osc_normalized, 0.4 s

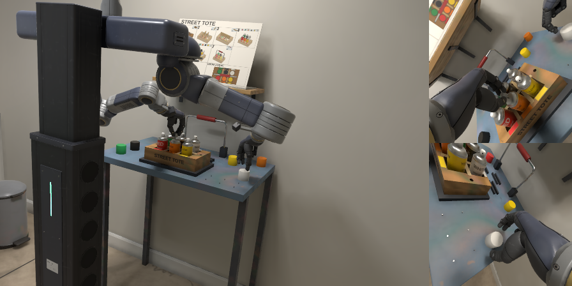R 453 -321 69, 0 0 -100, 76 65 0, 60, tips 15 9 124, 24 84 125, 6 84 126, -10 40 66, -22 39 60. L 406 -21 147, 31 11 -94, -91 33 -26, 7, tips 14 -36 124, 24 -57 125, 6 -59 125, -10 -43 56, -22 -42 51. Base. Camera -727 -706 460, 88 39 -25, 43 -90 11

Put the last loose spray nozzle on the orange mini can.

[-0.002, 0.000, 0.001, 0.000, 0.000, 0.000, -0.25, 0.000, 0.000, 0.000, 0.000, 0.000, 0.000, 0.000, 0.000, 0.000, 0.000, 0.000, 0.000, 0.000, 0.000, 0.000, -0.009, 0.005, -0.103, -0.015, -0.003, -0.328, 1.00, 0.007, -0.019, -0.008, -0.002, 0.015, -0.005, 0.002, 0.007, -0.001, 0.000, 0.000, 0.000, 0.000, 0.000, 0.000, 0.000, 0.000, 0.000]
